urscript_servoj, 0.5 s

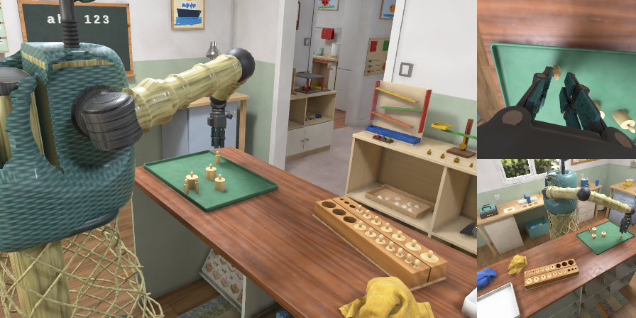R joints 103 -11 56 68 -61 -64 80, 744 297 112, -1 -1 -100, -21 -98 1, 24. Torso joints 695. Base. Camera -284 -1191 727, 57 74 -36, 80 -60 3
servoj([1.7979, -0.1884, 0.9856, 1.1949, -1.0729, -1.1187, 1.4030])
rq_move(200)
set_torso([0.695])
set_base([0.000, 0.000, 0.0000])

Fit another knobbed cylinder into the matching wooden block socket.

servoj([1.7894, -0.1919, 0.9743, 1.1960, -1.0771, -1.1010, 1.4061])
set_base([0.000, 0.000, -0.0001])
